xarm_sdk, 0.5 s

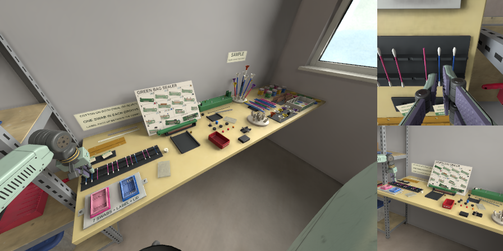R 754 176 47, 24 0 -97, 0 100 0, 8. Base. Camera 231 -44 556, 69 -41 -59, -51 -86 0
arm.set_servo_cartesian([753.7, 176.5, 47.0, 180.0, 13.9, 179.8])
arm.set_gripper_position(57)
base.move(0.0, 0.0, 0.0)

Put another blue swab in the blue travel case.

arm.set_servo_cartesian([753.5, 175.1, 30.7, 180.0, 13.8, 179.8])
arm.set_gripper_position(0)
base.move(0.0, -0.1, 0.0)
